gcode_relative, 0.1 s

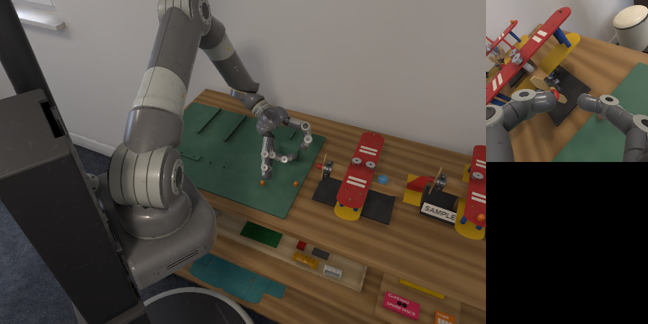R 553 103 897, 14 -89 -44, -82 14 -56, 25, tips 0 -25 158, 30 124 157, 0 23 160, -30 124 157. Base. Camera -50 -518 1636, 40 63 -67, 84 -55 -2

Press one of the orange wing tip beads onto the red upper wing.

G91 G1 X-5.2 Y3.1 Z0.5 A4.0 B-1.2 C-3.6 S24.6
